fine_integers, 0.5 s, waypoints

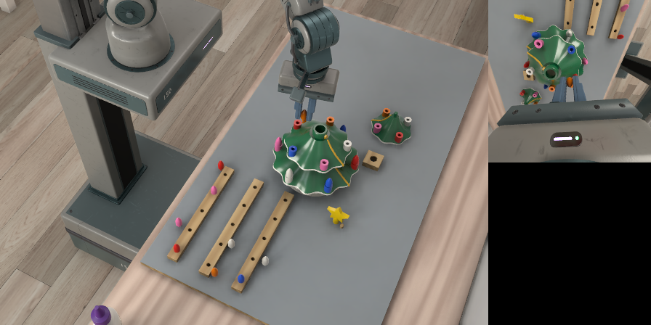R 522 -73 188, 0 -1 -100, -97 -22 0, 12. Base. Camera 786 -859 1155, -27 52 -81, 89 46 0
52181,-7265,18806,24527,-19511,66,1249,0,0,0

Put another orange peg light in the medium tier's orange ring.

56346,-1612,18168,26089,-17423,29,862,1,1,2
